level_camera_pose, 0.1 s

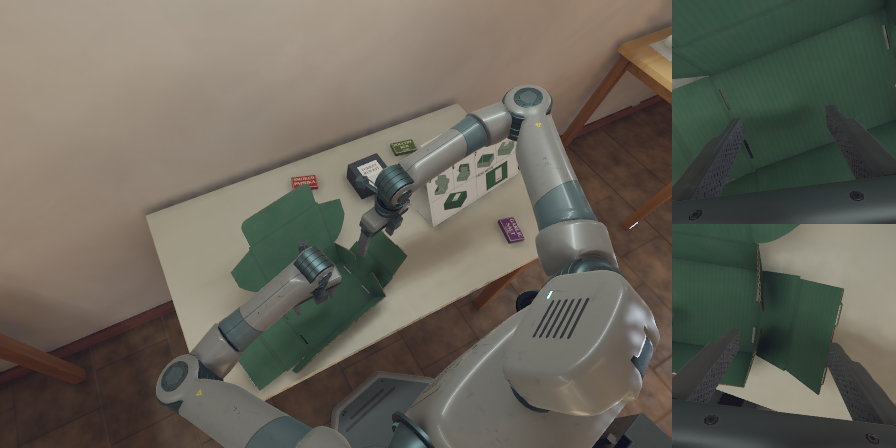R 151 976 540, -4 100 -1, 76 3 65, 96. L -16 1059 392, 0 100 6, 88 -3 48, 90. Base. Camera 1149, 4 85 52, 100 -4 0
R538744385496600499576503565096 L496765348500600506588497548090 B500500500

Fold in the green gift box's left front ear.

R523750373497600503576500566104 L493759340506599509599492514087
